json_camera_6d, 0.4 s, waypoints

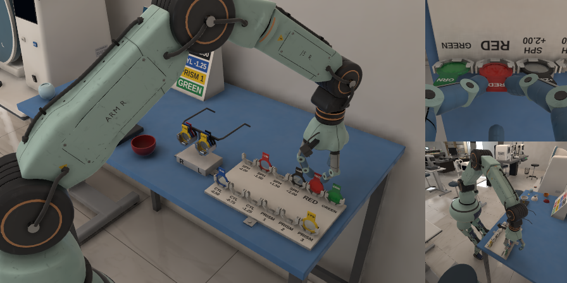R 248 73 987, 2 82 57, -35 -54 77, 43, tips 0 -17 147, 15 9 147, -47 27 147. Base. Camera 688, -2 -82 -57
{"arm": {"position": [0.248, 0.073, 0.987], "rotation": [-0.938, 0.210, -0.274, -0.345, -0.535, 0.771], "gripper": 0.043, "thumb": [0.000, -0.017, 0.147], "index": [0.015, 0.009, 0.147], "middle": [-0.047, 0.027, 0.147]}, "base": [0.000, 0.000, 0.000]}

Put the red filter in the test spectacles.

{"arm": {"position": [0.217, 0.022, 0.962], "rotation": [-0.938, 0.211, -0.273, -0.345, -0.535, 0.771], "gripper": 0.029, "thumb": [0.000, -0.012, 0.145], "index": [0.009, 0.002, 0.143], "middle": [-0.047, 0.027, 0.147]}, "base": [0.000, 0.000, 0.000]}
